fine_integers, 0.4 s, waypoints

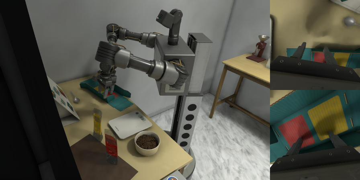R 470 -98 19, 18 12 -98, 51 -86 -1, 90. L 493 78 93, 18 6 -98, 56 -83 5, 60. Base. Camera 341 1149 808, -5 -84 -54, -100 4 3
47017,-9776,1905,-29535,-8035,-3208,9000,49266,7814,9345,-29821,-9189,-3043,6033,0,0,0

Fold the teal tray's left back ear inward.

48135,-9428,2088,-29541,-8037,-3216,9000,44332,5052,8916,-29827,-9186,-3039,6033,-9,0,0
